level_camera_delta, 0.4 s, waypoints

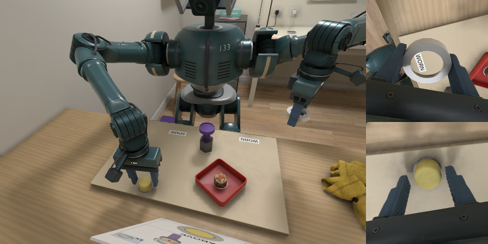R -133 461 326, 0 100 0, -99 0 16, 52. L 305 329 431, 0 100 0, -69 0 -72, 58. Base. Camera 509, -3 61 79, 100 5 0

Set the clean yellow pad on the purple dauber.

R499512500 L500500500500500500490 B500500500
